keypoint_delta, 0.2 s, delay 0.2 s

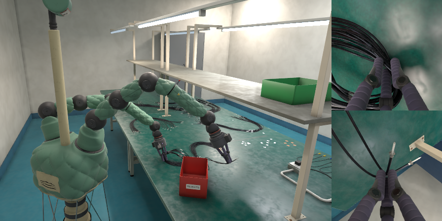R 333 572 1080, 47 86 -20, 80 -32 50, 5. L 8 788 1498, 30 93 -19, -86 18 -48, 14. Camera 807, 0 28 96, 100 -2 0

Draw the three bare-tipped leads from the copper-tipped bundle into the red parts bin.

R497573452468515514465519497 L499508498508499506485505493
